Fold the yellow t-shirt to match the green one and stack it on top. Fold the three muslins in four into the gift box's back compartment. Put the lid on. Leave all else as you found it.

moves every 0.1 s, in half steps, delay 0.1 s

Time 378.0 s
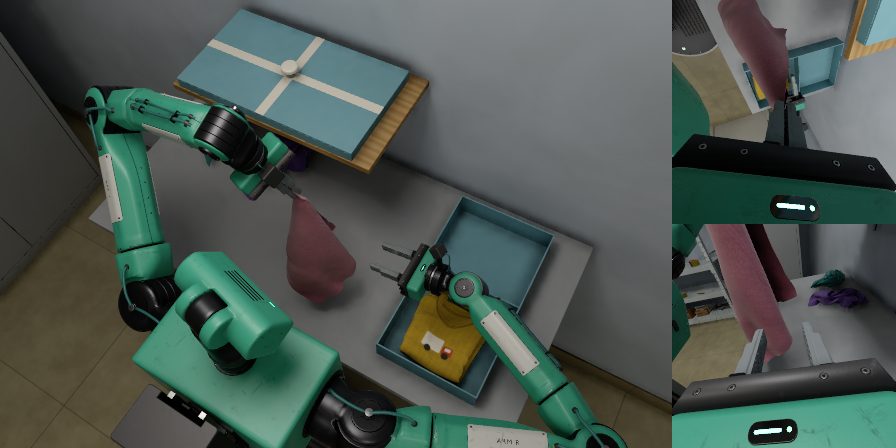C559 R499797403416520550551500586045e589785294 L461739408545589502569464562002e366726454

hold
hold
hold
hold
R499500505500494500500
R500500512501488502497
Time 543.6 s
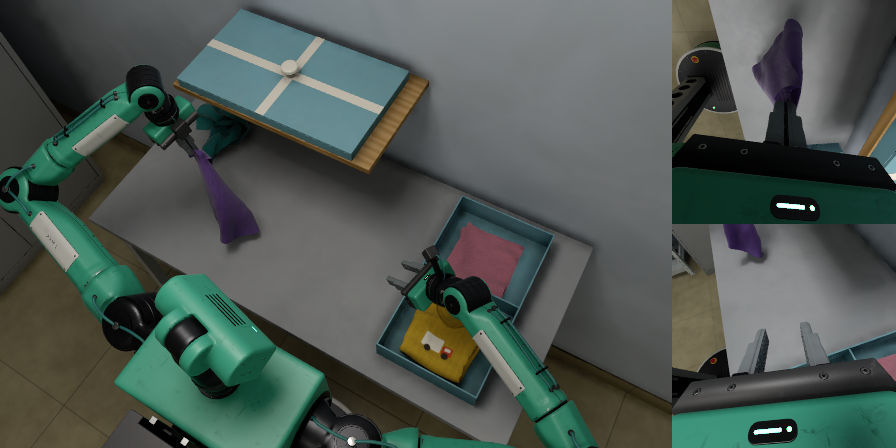C559 R509806396441559555568499573040e584779283 L394772462516599502565488575002e308760429

hold
hold
R501498497498500501500 L517522485500500504500e505494504
L536548474501500506500e512490509
L549556469502498508500e522490517
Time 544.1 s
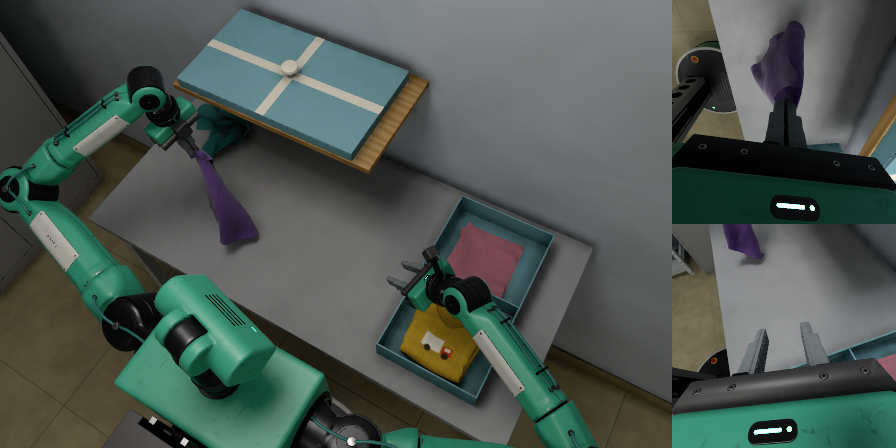C559 R509806396441559555568500573040e584779283 L395774461515599502565489575002e308759430

L554556466501500509500
L553554467501500506500
L549554469501500506500
R498498497 L546554468501500506500
L546554468500500504500
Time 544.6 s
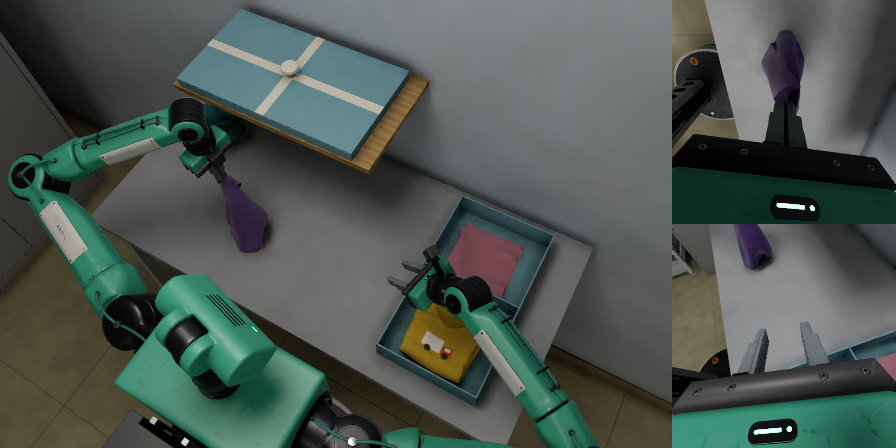C559 R509806396441559555568500573040e584779283 L409790453507600503565493575002e316757436

L545554469502500503500
L546554471503500505500
L546552471501500506500e553492531
L547552470500500504500e555494530
L547552470502498503500e559496530
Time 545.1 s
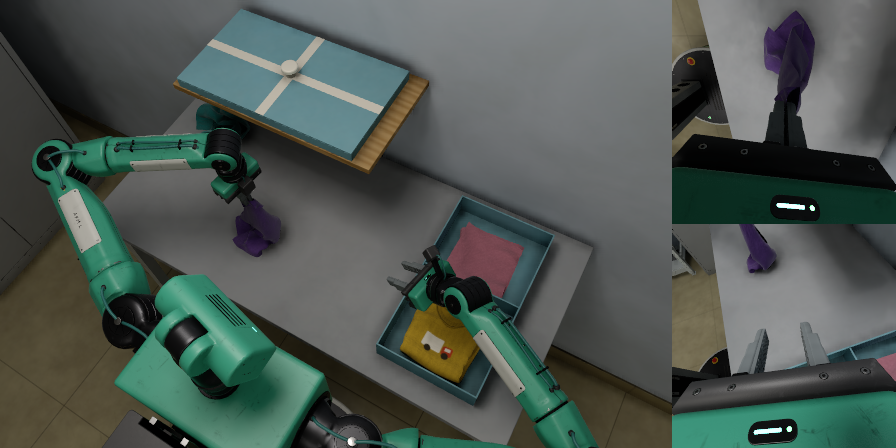C559 R509806396441559555568500573040e584779283 L422805445502600505566495575002e328756444

L546552471503498505500e567498531
L546552471501500506500
L547552470500500504500
L547552470502500503500
L546550471502500503500
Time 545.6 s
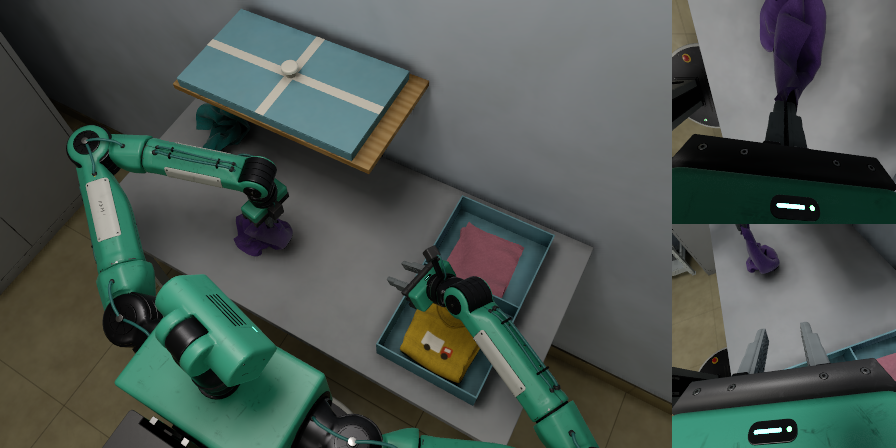C559 R509806396441559555568500573040e584779283 L435820437497600506565498576002e345756452

L546550471500500504500
L546552471e579516516
L547554470499500503500e580516514
L547552470499500503500
L546552471499500503500
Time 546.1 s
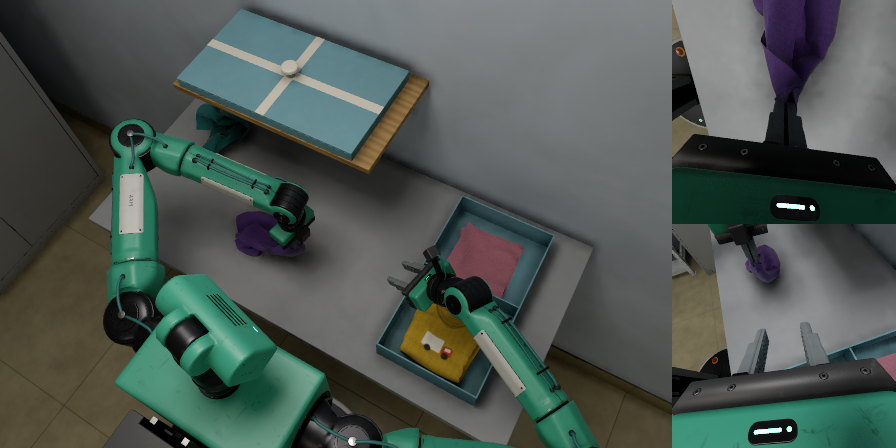C559 R509806396441559555568500573040e584779283 L448834430493600506565500576002e366760457

L546552471501500502500
L546550471501500502500
L547550470499500503500
L546548471501500502500
L542546473501500502500e571522491
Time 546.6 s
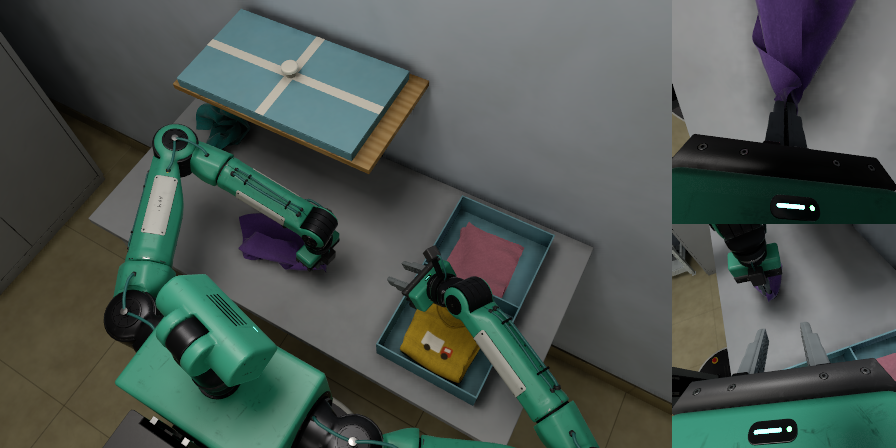C559 R510806396441559555568500573040e584779283 L461849422489599506565503576002e387768458

L534536478501500502500e553520492
L523524484e535520493
Re501500502 L508514490e520510495
Le506500499
L497498499
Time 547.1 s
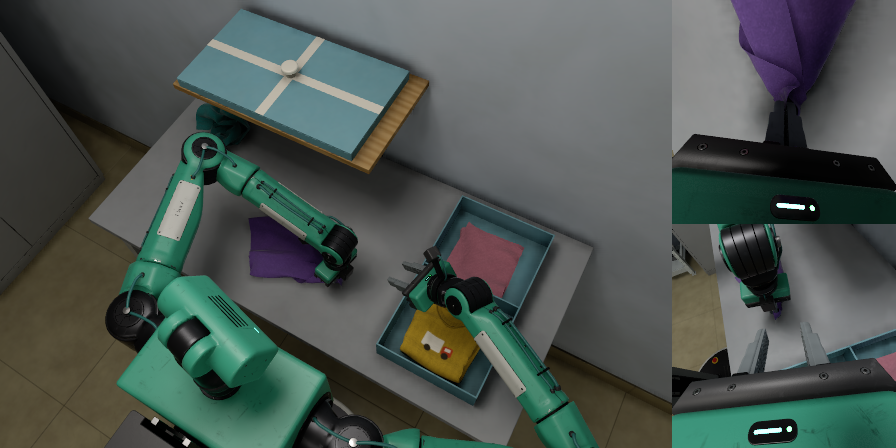C559 R510806396440559555568501573040e584779283 L470858417488599507565503576002e399772456

hold
hold
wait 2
L498498501
hold
hold
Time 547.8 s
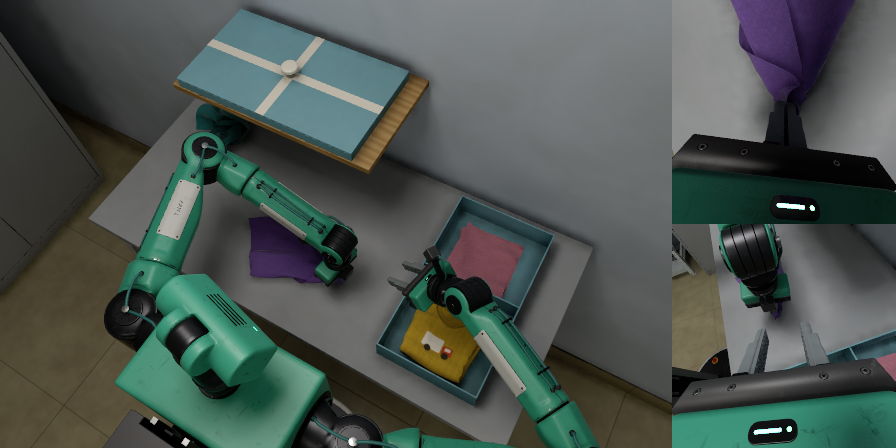C559 R510806396440559555568500573040e584778283 L470858417488599507565503576002e399772456

L497498499
hold
L499498498500500500520
L506498494
L509490492500502500535
L509472492499508498500
L505458493497514495504
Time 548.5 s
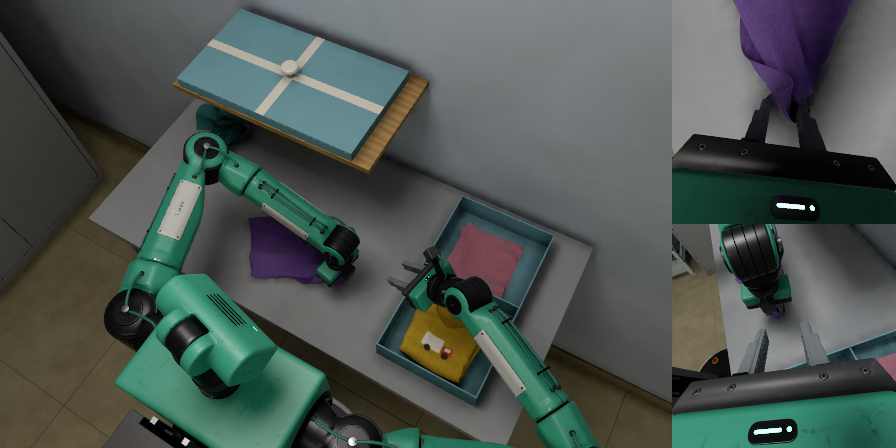C559 R510806396440559555568500573040e584778283 L471857416488599507566503575039e401772456

L500454496497520495500
L493458500496526498500
L486466504496528498500
L479472508495530499500
L474476511496532500500
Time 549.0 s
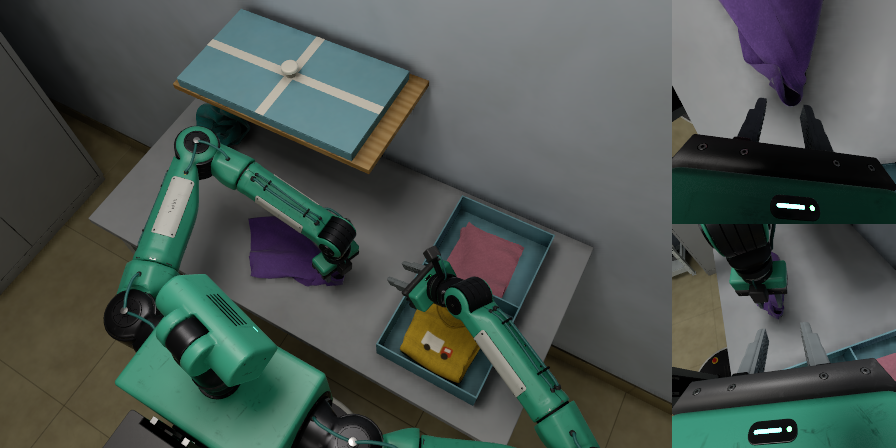C559 R510806396440559555568500573040e584778283 L471846416492600506579503561043e396767456

L469480511497532499500
L466482513496532498500
L464484514496532498500
L464486514496530500500e455490503
L466490513496530500500
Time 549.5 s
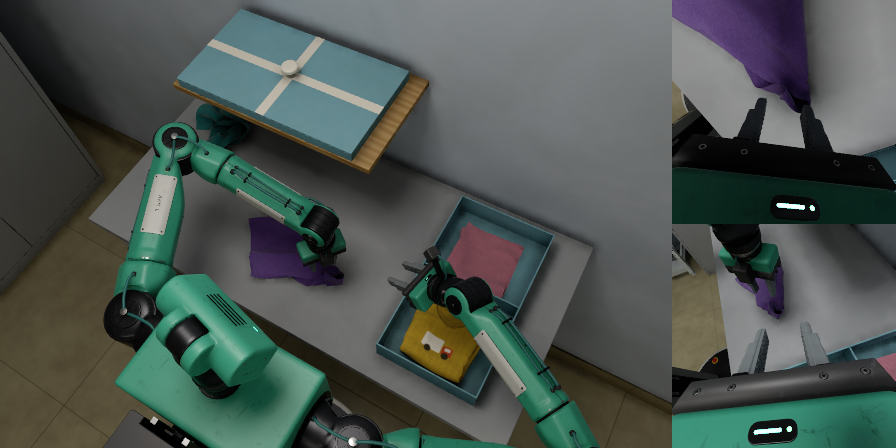C559 R510806396440559555568500573040e584778283 L463841419495600504594503534043e385765458

L468492512497530499500
L469494511497532499500
L469494511497532499500
L468496509498532497500
L470496508498532497500
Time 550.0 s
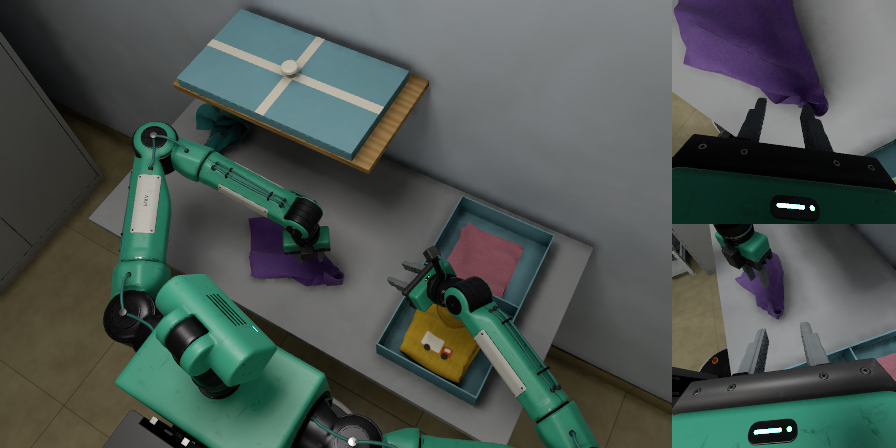C559 R510806396440559555568500573040e584778283 L455839423496600502600503505043e373764458

L470496508497530499500
L470496508497530499500
L469496507499530498500e460500495
L471498505498530497500e464498493
L475498505497526499500
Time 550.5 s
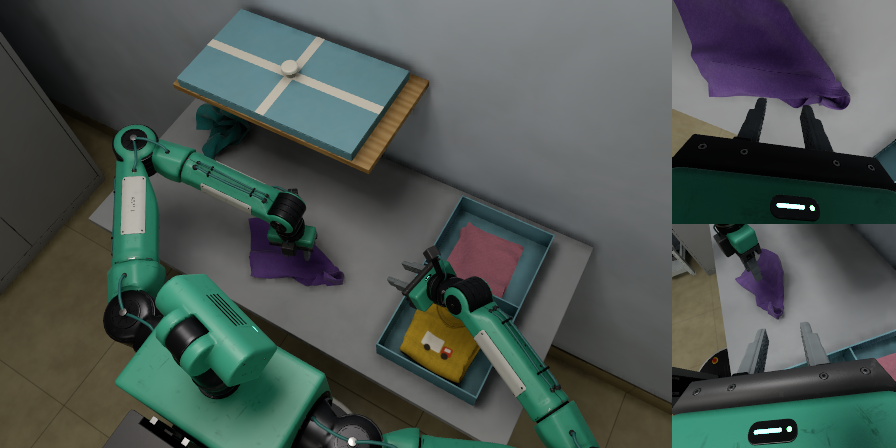C559 R510806396440559555568500573040e584778283 L447839425499600501597501476043e362765457

L479498503497518499500
L487498501499512498500
hold
L497500499
hold
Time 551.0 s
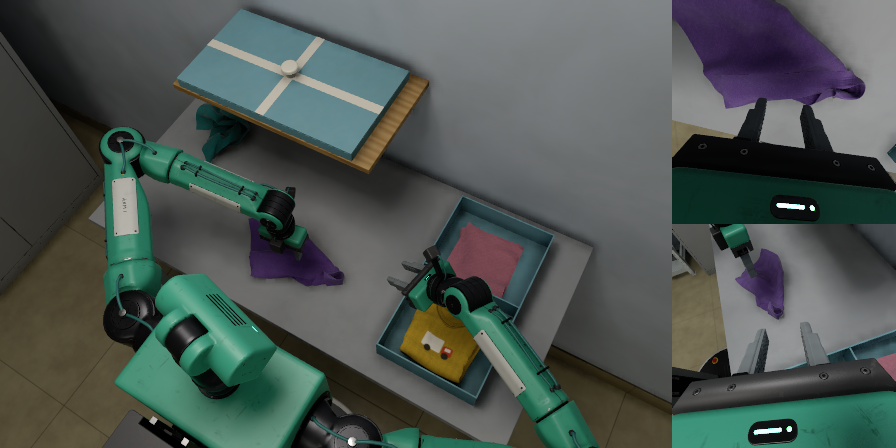C559 R509806396440559555568500573040e584778283 L443838426501600500592499461043e356765456

hold
L509506499500496500500
L521514497501490502500
L533526497501486502500
L537536497500482500500
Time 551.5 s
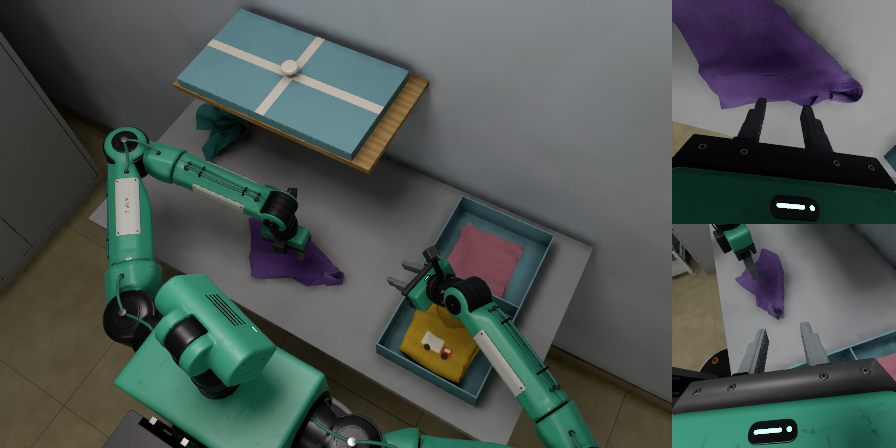C559 R509806396441559555568500573040e584778283 L445840426500600500593500464043e359766457

L535544496500478500500
L529548497500478500500
L521550497500484500500e537522504
L513546499502492499500e529520502
L508540498502496499500
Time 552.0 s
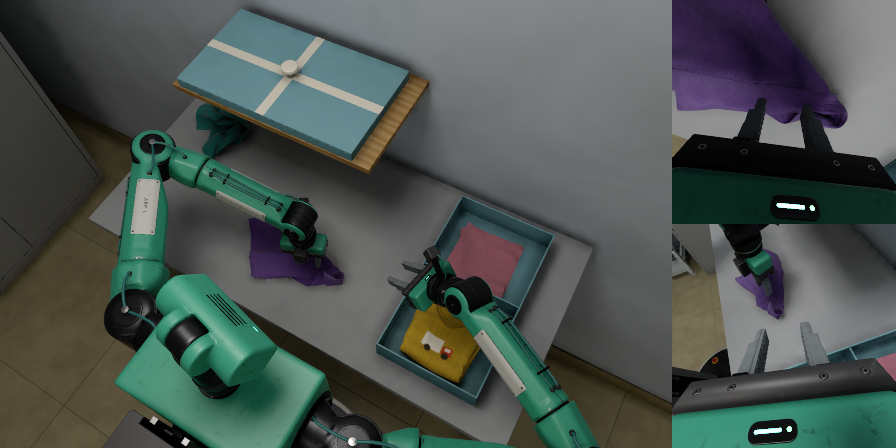C559 R510806396440559555568500573040e584778283 L454852426499600500598501481043e371772459

L502530499
L499516498
hold
hold
hold
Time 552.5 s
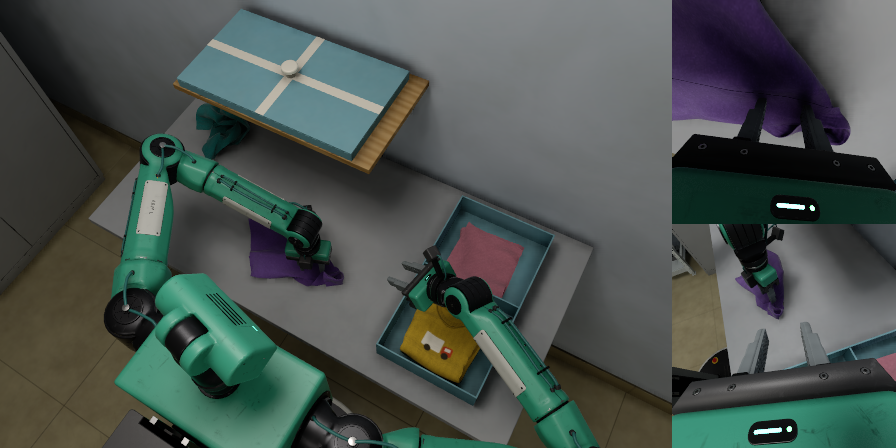C559 R510806396440559555568500573040e584778283 L455859425499600500598501483043e373776459

hold
L497502495
L496504493
L497504495
L499504498
L500506500
